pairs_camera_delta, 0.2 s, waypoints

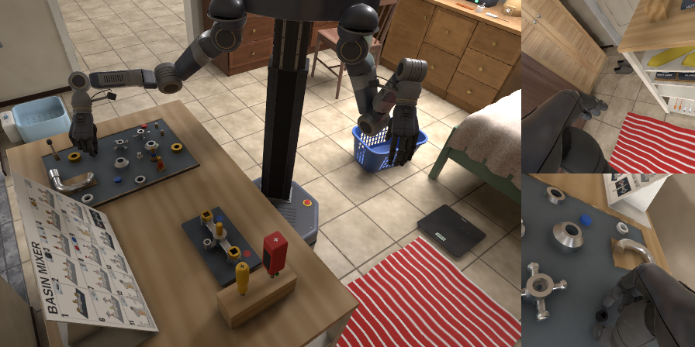R -596 -83 1244, -4 72 69, 11 69 -71, 14, tips 15 26 125, 15 67 125, 6 43 74, -10 40 66, -22 39 60. L 401 -76 1075, -4 72 69, 13 -68 72, 96, tips 15 12 123, 21 -106 124, 4 -106 125, -13 -107 122, -28 -104 102. Base. Camera 1693, 4 -72 -70

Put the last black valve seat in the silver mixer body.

R: position x=+0 y=+1 z=+1 rotation rx=+0.1 ry=+0.0 rz=-0.1 grip=-8 thumb thumb_x=+1 thumb_y=+6 thumb_z=+0 index index_x=+0 index_y=-4 index_z=+0 middle middle_x=+0 middle_y=+0 middle_z=+0 ring ring_x=+0 ring_y=+0 ring_z=-1 little little_x=+1 little_y=+1 little_z=-1 | L: position x=+0 y=+0 z=+0
